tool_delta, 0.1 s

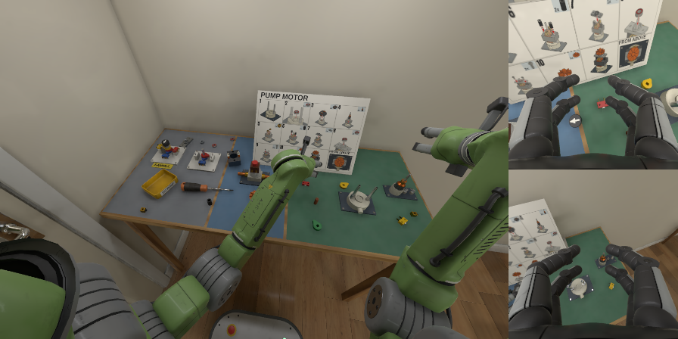R 442 309 350, 41 58 71, 86 1 -50, 37, tips 18 -26 147, 18 26 147, -18 27 147, -18 -27 147. L 180 512 489, 37 63 68, 88 0 -48, 41, tips 18 28 147, 18 -28 147, -18 -28 147, -18 29 147. Base. Camera 625, 0 74 67, 100 0 0

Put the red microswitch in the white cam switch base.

R500500500500500500499t500500500i500500500m500501500r500500500 L487514522513500489499t500499500i500500500m500500500r500500500 B500500500
